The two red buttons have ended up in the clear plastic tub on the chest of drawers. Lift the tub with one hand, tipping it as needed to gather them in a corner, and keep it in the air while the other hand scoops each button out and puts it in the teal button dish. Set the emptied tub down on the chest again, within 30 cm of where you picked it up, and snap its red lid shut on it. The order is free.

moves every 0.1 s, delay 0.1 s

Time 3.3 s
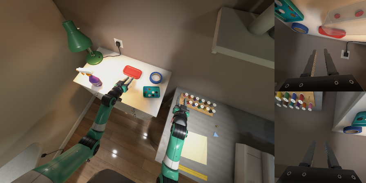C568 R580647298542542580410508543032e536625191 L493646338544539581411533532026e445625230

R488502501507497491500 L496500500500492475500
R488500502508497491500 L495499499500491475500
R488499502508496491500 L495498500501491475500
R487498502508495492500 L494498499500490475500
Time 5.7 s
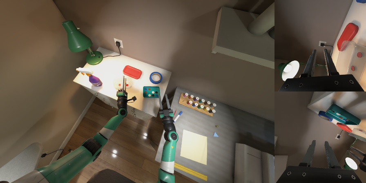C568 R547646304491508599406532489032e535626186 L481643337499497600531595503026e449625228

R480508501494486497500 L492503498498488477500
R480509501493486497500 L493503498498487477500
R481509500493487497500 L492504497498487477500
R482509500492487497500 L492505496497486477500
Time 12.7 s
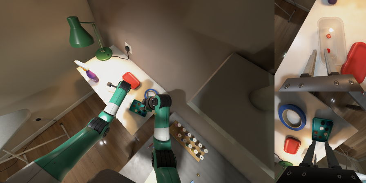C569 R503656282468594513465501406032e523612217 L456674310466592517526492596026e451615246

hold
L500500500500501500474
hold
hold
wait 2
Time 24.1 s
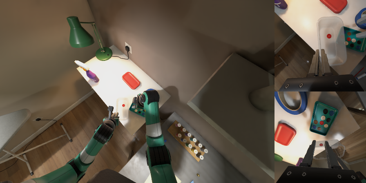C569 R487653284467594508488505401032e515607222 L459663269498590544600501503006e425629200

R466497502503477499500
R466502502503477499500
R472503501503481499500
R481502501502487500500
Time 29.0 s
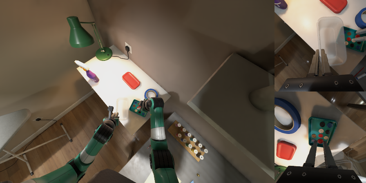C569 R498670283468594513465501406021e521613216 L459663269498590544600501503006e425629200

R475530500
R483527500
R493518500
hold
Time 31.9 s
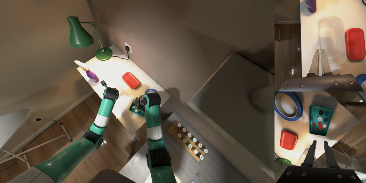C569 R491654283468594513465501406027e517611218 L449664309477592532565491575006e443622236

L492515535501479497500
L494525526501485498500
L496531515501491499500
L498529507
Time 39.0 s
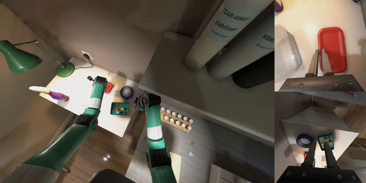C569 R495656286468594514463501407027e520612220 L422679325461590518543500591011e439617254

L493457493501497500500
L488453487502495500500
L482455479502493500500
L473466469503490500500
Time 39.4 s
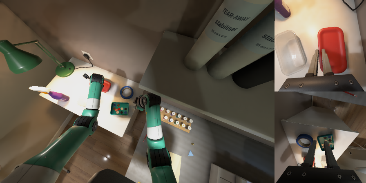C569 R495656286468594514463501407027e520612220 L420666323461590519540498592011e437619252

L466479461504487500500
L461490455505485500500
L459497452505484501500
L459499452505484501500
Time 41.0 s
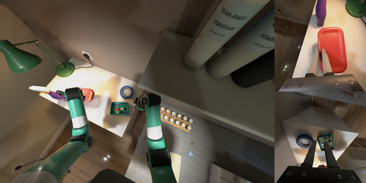C569 R497656284468594514463501407027e523612216 L399659296456588515512489599011e434627230

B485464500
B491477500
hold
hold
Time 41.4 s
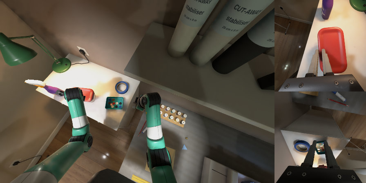C569 R495655287468594513465501406027e521611222 L397658296456588515510489599011e432626234

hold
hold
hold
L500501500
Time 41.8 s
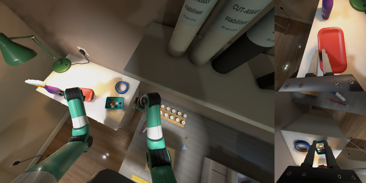C569 R494655288467594513465501406027e520611223 L396658298456588515510489599011e431626235

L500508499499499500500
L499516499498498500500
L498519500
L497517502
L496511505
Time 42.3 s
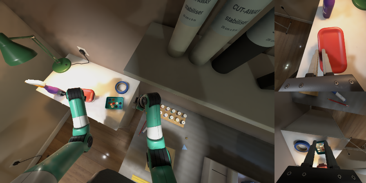C569 R494655288467594513465501406027e521611223 L396662297455589512508491599011e431626234

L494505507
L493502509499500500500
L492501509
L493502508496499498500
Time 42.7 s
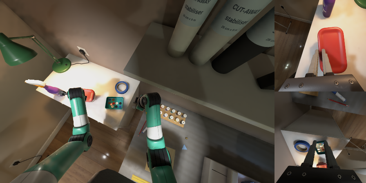C569 R494655288467594513465501406027e521611223 L394665299455589512508491599011e430625236

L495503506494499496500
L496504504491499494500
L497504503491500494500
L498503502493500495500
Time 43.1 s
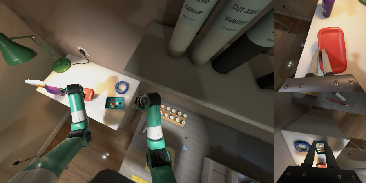C569 R494655288467594513465501406027e521611223 L392666301459591505507498600011e428623242

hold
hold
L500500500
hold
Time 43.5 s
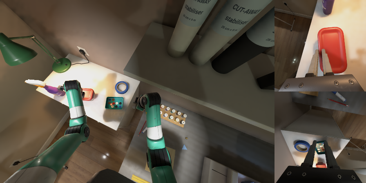C569 R494655288467594513465501406027e521611223 L392666302462593501507502600011e427622245

hold
L500500500500500500512
hold
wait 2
L500496500
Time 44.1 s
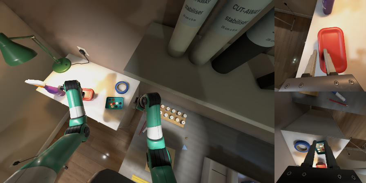C569 R494655288467594513465501406027e521611223 L392666302462593501507502600023e427622245

L500489502
L500486508500500500477
L500489518501500500500
L500495525
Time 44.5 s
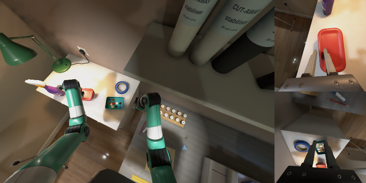C569 R494655288467594513465501406027e521611223 L392663303462593501507502600019e427621247

L500501529502500500500
L500505526
L500509517
L500511509
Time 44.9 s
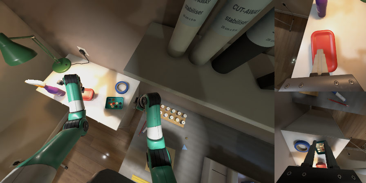C569 R494655288467594513465501406027e521611223 L392664311462593502507501600000e426617253

L500511503
L501509501
L500507500
L500506500
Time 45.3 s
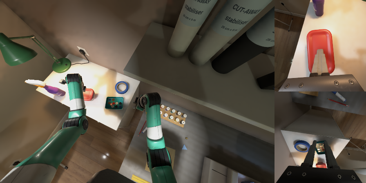C569 R494655288467594513465501406027e521611223 L392667312462593503507500600000e426617253

L500507500
L500509499
L500510499
L500511499
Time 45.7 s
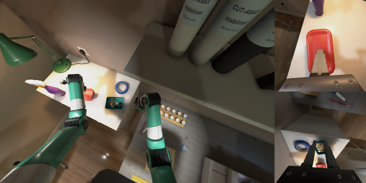C569 R494655288467594513465501406027e521611223 L392667313462592503507500600000e426617253

hold
L500511499
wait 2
L500499499
L500489498500500499526
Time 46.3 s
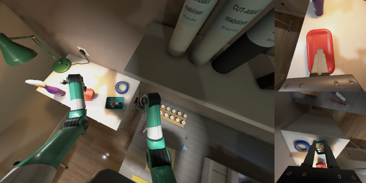C569 R494655288467594513465501406027e521611223 L392667313462592502507500600000e427617253

L500485489
L500484479
L500493470
L500501468
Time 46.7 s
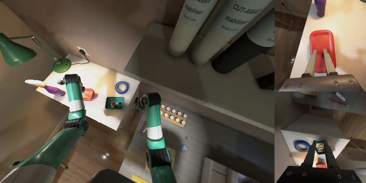C569 R494654288467594513465501406027e521611223 L392663308463593503507500600026e427619250

L500508476500500500500
L500513486
L500511495
hold
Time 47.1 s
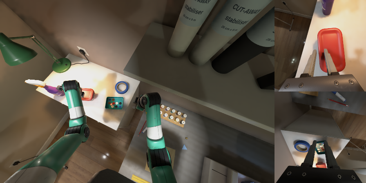C569 R494654288467594513465501406027e521611223 L392666302463593503507500600026e427622244

hold
L500501500
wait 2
L500500500500500500474
hold
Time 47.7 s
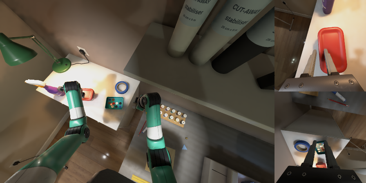C569 R494655288467594513465501406027e521611223 L392667302463593503507500600026e427622244

hold
hold
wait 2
L500497501
L500491501
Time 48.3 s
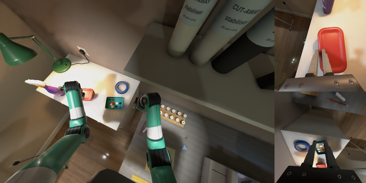C569 R494655288467594513465501406027e521611223 L392667302463593502507500600011e427622244

L500488501
L500490500
L500494500
hold
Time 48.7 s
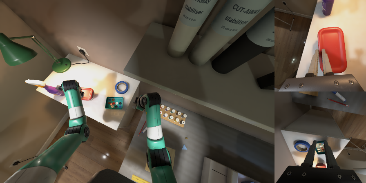C569 R494655288467594513465501406027e521611223 L392664302463593503507500600011e427622244

hold
hold
L500503500
L500506500
L500508500
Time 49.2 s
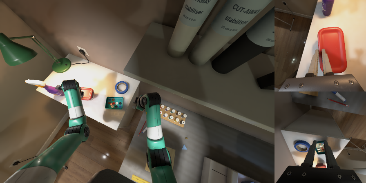C569 R494655288467594513465501406027e521611223 L392664302463593502507500600011e427622244

L500508500
L500506500
L500504500500500500519
hold
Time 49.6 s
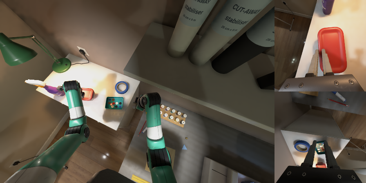C569 R494655288467594513465501406027e521611223 L392666302463593502507500600011e427622244

hold
hold
L500498500
L500488500501501500500
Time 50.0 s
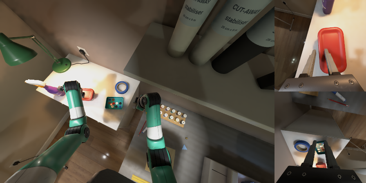C569 R494655288467594513465501406027e521611223 L392667302463593502507500600030e427622244

L501476500502500501530
L504464501506500503500
L508458502511500505500
L511458503515500507500
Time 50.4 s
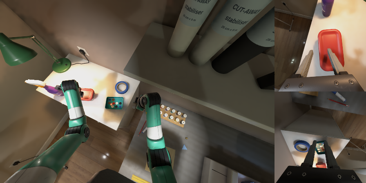C569 R494655288467594513465501406027e521611223 L392659302461592506507497600060e428622244

L513459502518500507500
L514460502519500508500
L514462502518500508500
L510472502513500506500
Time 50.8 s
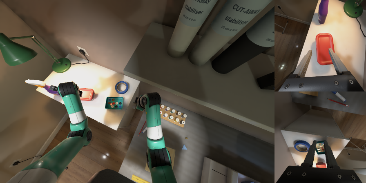C569 R494655288467594513465501406027e521611223 L396646303454586523509479597060e431625239

L506484501
hold
hold
L500500500
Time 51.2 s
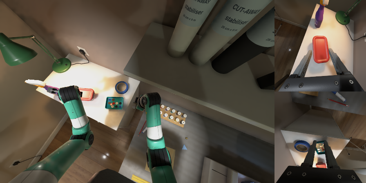C569 R494655288467594513465501406027e521611223 L398641303451582530510471595060e432625237

hold
hold
hold
hold
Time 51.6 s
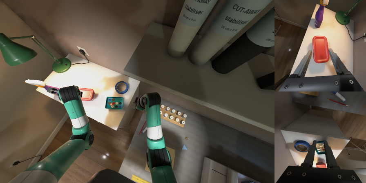C569 R494655288467594513465501406027e521611223 L398641303451582530510471595060e432625237

hold
hold
hold
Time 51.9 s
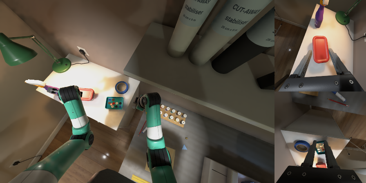C569 R494655288467594513465501406027e521611223 L398641303451582530510471595060e432625237

hold
hold
hold
hold
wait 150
done
